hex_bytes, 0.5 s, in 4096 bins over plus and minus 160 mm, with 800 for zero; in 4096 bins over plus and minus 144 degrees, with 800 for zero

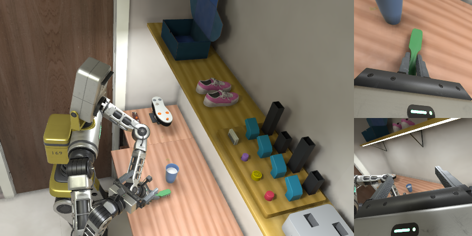R 12 1014 760, 62 7 78, 79 -2 -62, 110. L 95 1522 1059, 67 67 34, 45 0 -89, 17. Base. Camera 2315, 9 66 74, 99 -14 0

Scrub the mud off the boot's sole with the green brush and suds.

80080080080080080000081D8077DB800800800FFF800800800
